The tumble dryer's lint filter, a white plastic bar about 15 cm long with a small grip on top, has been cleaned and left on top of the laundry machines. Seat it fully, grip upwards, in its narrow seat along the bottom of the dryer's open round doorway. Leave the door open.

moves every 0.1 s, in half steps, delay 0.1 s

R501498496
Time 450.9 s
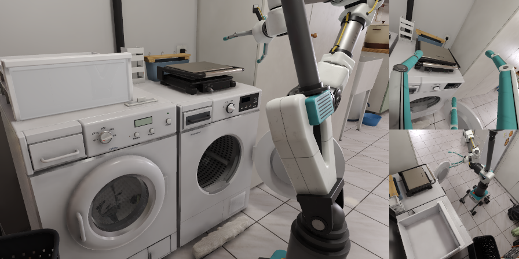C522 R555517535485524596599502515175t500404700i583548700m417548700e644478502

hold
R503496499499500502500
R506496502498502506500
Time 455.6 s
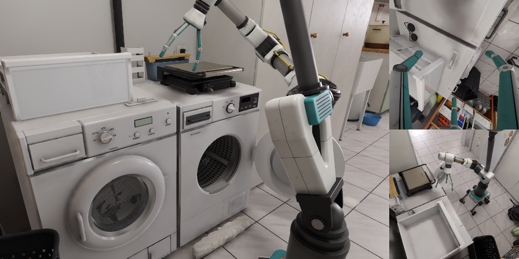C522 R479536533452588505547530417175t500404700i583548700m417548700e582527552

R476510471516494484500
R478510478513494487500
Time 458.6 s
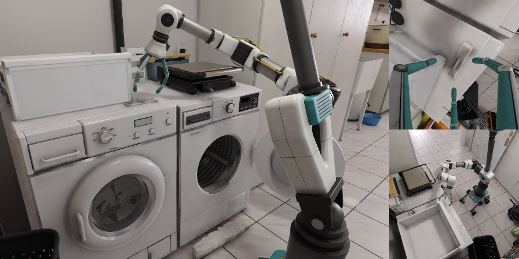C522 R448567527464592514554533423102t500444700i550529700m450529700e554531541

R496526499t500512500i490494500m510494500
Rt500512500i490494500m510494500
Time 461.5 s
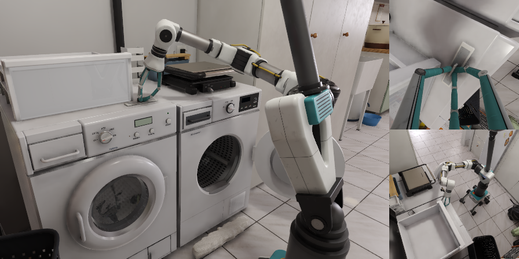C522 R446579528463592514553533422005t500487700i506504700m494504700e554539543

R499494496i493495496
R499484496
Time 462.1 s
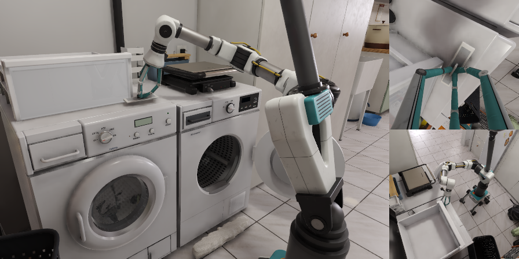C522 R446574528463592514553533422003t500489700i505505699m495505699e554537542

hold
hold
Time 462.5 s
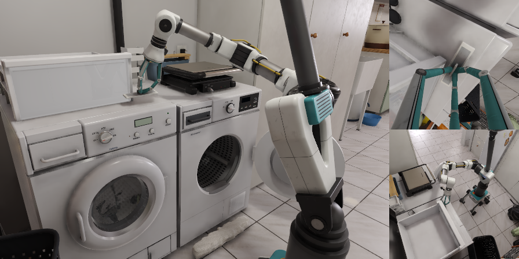C522 R446570528463592514553533422003t500489700i505505699m495505699e553534541

R572492471497500495500
R606490459494500494500e562498535
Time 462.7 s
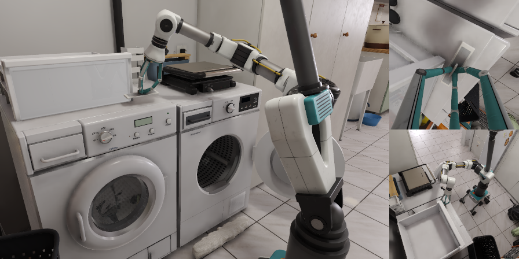C522 R451570526464592513554532422003t500489700i505505699m495505699e556534543

R620490455492500491500
R623490451492500491500
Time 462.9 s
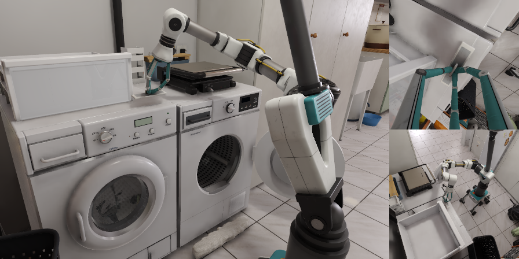C522 R458569523465593512554531422003t500489700i505505699m495505699e559534545

R625490452492500491500
R625494452492498491500
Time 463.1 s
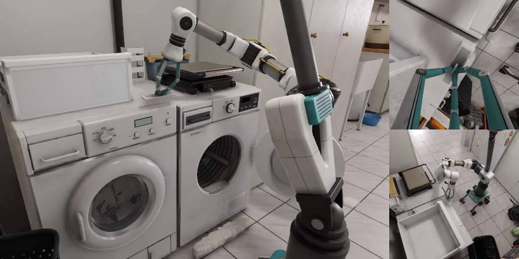C522 R472569519467594510555527421003t500489700i505505699m495505699e568534549

R625500456492498491500
R626514463492498491500
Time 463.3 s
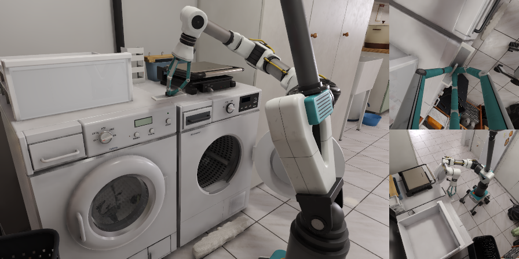C522 R483569515469595508556524421003t500489700i505505699m495505699e575534552

R625526471494500492500
R621546482494500494500
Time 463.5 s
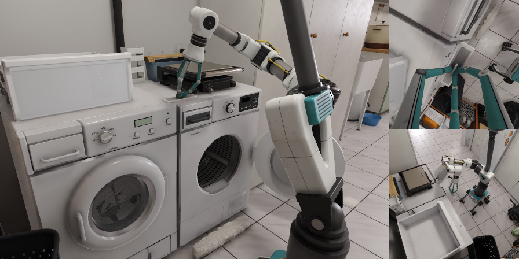C522 R493571512471595506556522420003t500489700i505505699m495505699e581536554

R614562493494500494500
R602578503
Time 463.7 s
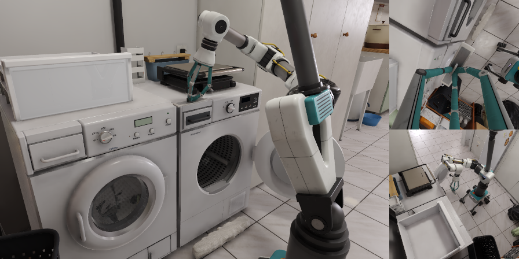C522 R501574512472596505556521420003t500489700i505505699m495505699e585538555

R592590513496498494500
R579600523e611554508
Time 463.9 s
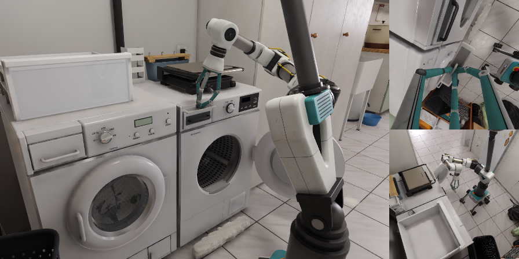C522 R510581512473596503557519420003t500489700i505505699m495505699e594542558

R572606530e613558503
R565608534499500497500e613554496
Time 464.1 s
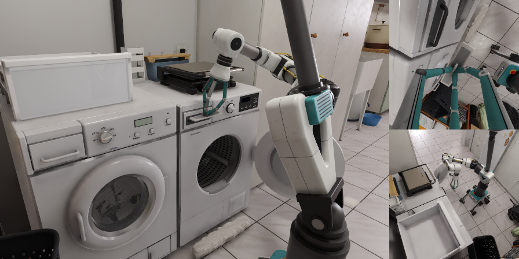C522 R518593515474596502557517420003t500489700i505505699m495505699e608549559

R564608535e613552488
R562608537
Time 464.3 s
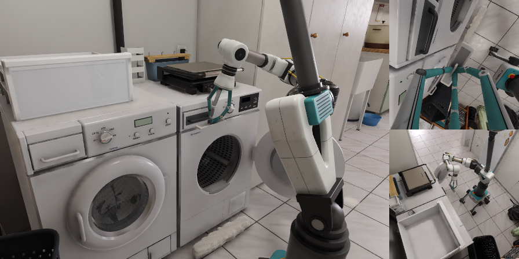C522 R524602519474597502557517420003t500489700i505505699m495505699e617554558

R564608535
R564610537502498501500
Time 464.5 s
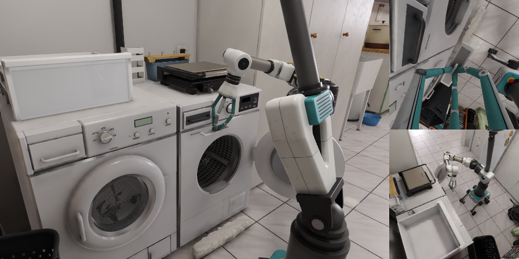C522 R529612522474597502557517420003t500489700i505505699m495505699e627558557

R563608539503498503500
R564606542504498506500
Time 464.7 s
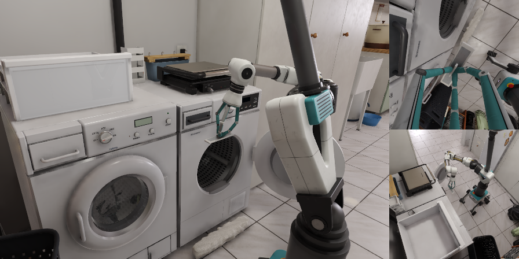C522 R533619525474597502558517420003t500489700i505505699m495505699e632559555

R566604544506500506500
R566604549508500507500
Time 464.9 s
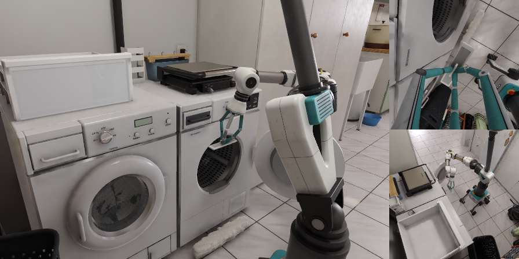C522 R540631530472596503558520421003t500489700i505505699m495505699e646561550

R568602551510500509500
R567600553510500509500
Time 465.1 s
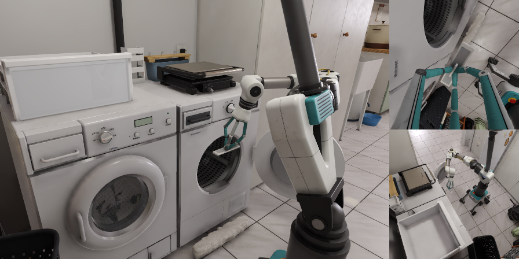C522 R545640535470595506557523421003t500489700i505505699m495505699e654560545

R568598556511500512500
R568596558511500512500
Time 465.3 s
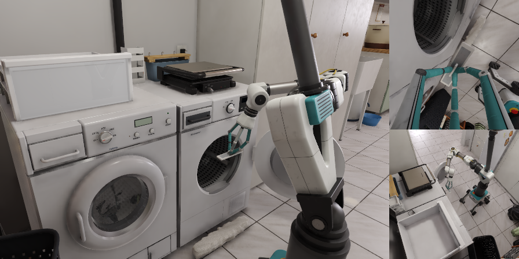C522 R549647538468594508557526422003t500489700i505505699m495505699e658560543

R567594559513500513500
R565590559513500513500
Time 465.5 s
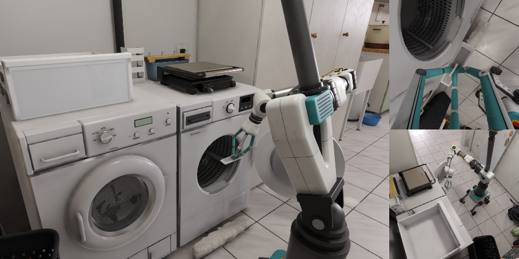C522 R556657545463592511555531423003t500489700i505505699m495505699e666557537

R558582554511498510500
R541554536508498507500e517500487
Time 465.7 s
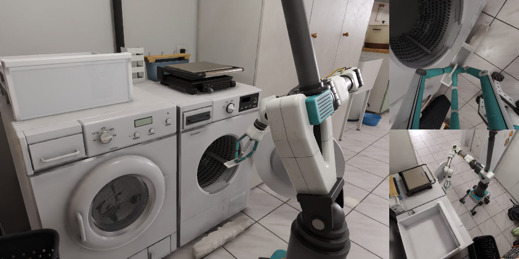C522 R561665550460591514554536424003t500490700i505505699m495505699e668555535

R522526518505500504500
R505504504
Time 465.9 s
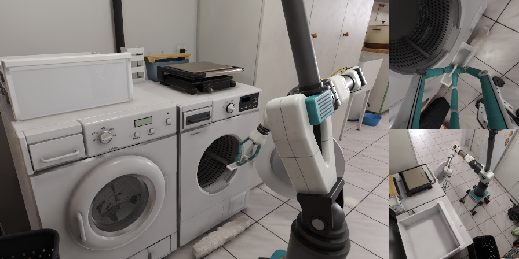C522 R564668553459590515554538425003t500490700i505505699m495505699e669555535

hold
hold
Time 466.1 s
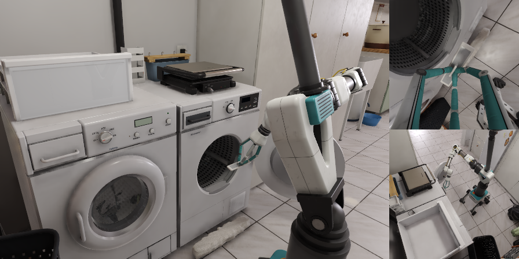C522 R564668553458590516554538425003t500490700i505505699m495505699e670555534

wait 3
R497496497
hold
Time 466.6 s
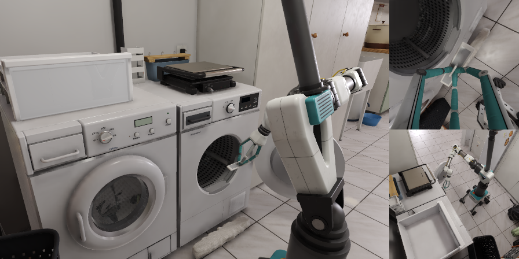C522 R564668553458590516554538425003t500490700i505505699m495505699e670556534

hold
hold
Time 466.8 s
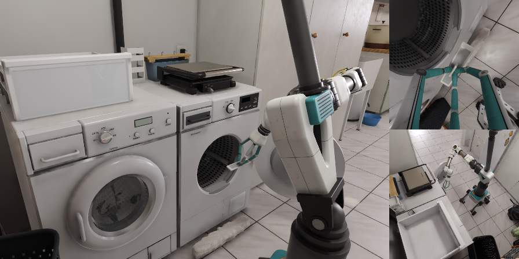C522 R563668553458590516554538425003t500490700i505505699m495505699e669556534

R486522517
R471550537
R459578556
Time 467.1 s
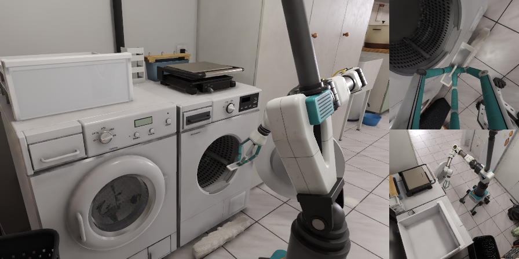C522 R562670555458590516554538425003t500490700i505505699m495505699e666558537

R453588562501498498500
R451592566
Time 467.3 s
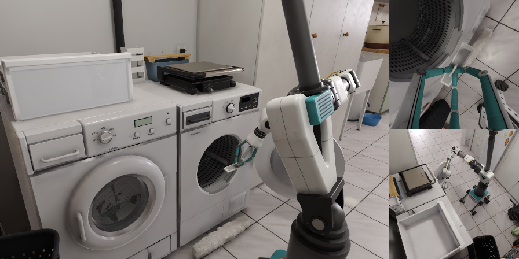C522 R559675558458590516554538425003t500490700i505505699m495505699e664560539

R451594568501498498500
R451596568
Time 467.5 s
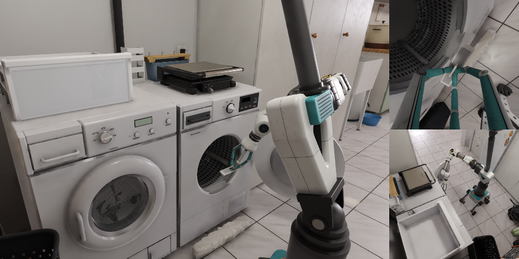C522 R554686566459590515555538425003t500490700i505505699m495505699e653568545

R451594568
R451590566501500498500
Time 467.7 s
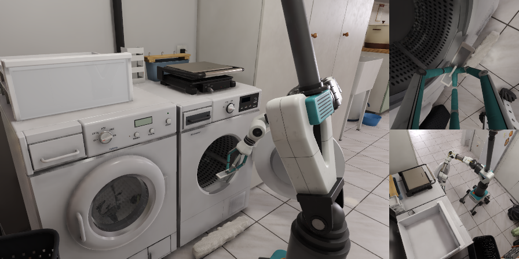C522 R550694572459590514555537425003t500490700i505505699m495505699e646573548

R454584563
R463576551
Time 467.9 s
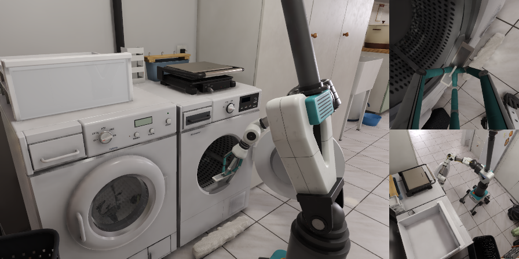C522 R547700576460590514556537425003t500490700i505505699m495505699e643576549

R473566539e439556506
R482556524e451548501
